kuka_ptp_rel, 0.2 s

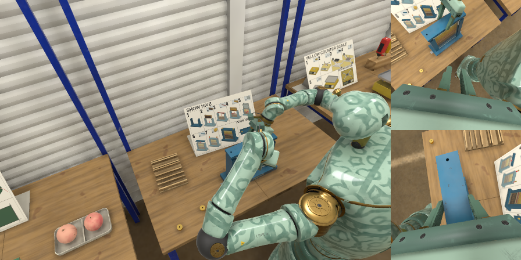R joints 85 31 -74 112 -126 84 -17, 474 -5 245, 17 50 -85, 95 -33 0, 57. L joints 100 63 -38 136 -94 118 -26, 301 191 440, 16 -44 -88, -94 -34 0, 20. Torso joints 295. Base. Camera 34 685 1139, 56 -45 -70, -70 -71 -9

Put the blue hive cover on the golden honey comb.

R: PTP_REL {A1 -0.51, A2 0.17, A3 -0.22, A4 0.13, A5 -0.34, A6 -0.44, A7 0.07}
R: GRIP(47.2)
